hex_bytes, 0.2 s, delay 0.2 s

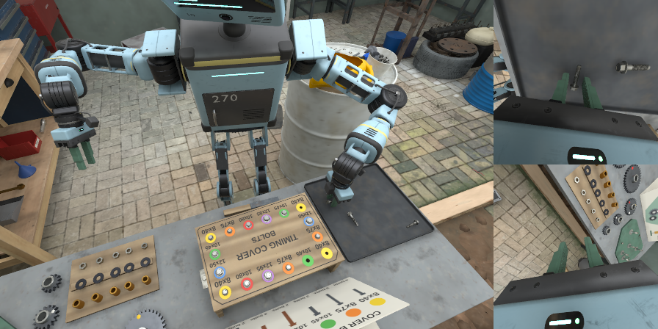R -514 571 494, 5 90 -42, -7 -42 -90, 33. L 309 817 497, 0 100 1, 21 1 -98, 26. Base. Camera 838, -2 77 64, 100 2 0

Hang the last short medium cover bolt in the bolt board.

800800800800800800B367FB7FE801800800800C26800800800
